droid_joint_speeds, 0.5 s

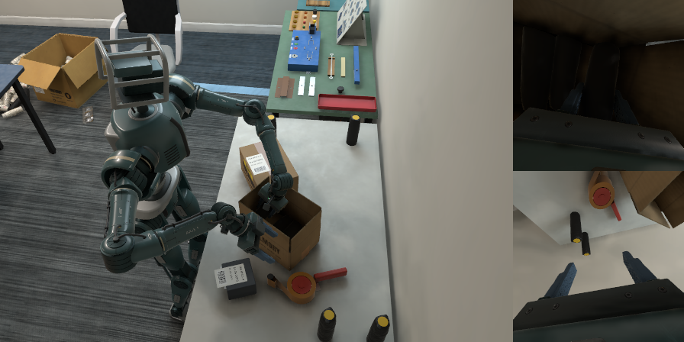R joints 120 69 -121 118 64 -53 54, 528 -299 370, 67 6 -74, -9 100 0, 85. L joints 81 5 -113 63 -70 77 -65, 437 17 132, -35 2 -94, -82 49 32, 51. Torso joints 494. Base. Camera 675 -1000 1496, -17 66 -73, 98 21 -4

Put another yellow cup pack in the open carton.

[0.00, 0.00, 0.00, 0.00, -0.01, 0.00, 0.00, 0.23, -0.23, -0.10, -0.11, -0.29, -0.02, -0.16, -0.17, 0.40, 0.002, 0.000, 0.000, 0.000]
